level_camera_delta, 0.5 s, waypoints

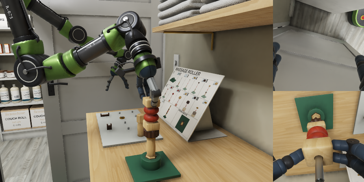R 42 166 559, 17 98 7, -25 -3 97, 37, tips 0 -28 129, 12 26 130, -12 27 130. L -136 271 1324, 0 100 0, -89 0 -46, 126, tips 0 75 145, 12 -74 147, -12 -74 147. Base. Camera 378, 0 22 98, 100 1 0

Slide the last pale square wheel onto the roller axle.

R487490498500500500511t500494502i500506502m500506502 L500500500500500500500 B500500500
